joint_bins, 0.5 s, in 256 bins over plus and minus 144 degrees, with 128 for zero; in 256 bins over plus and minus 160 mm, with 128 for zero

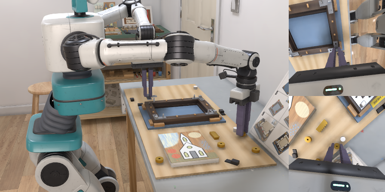R joints 97 32 -115 59 -73 75 80, 594 -287 810, 0 0 -100, 83 56 0, 23. L joints 107 23 -106 121 -81 74 1, 329 56 864, 0 0 -100, -100 6 0, 11. Torso joints 296. Base. Camera 18 -1316 1350, 20 92 -33, 98 -22 -3

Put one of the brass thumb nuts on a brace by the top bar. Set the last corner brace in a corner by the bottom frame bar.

128 128 128 128 128 128 128 0 128 128 128 128 127 128 128 0 128 128 128 128
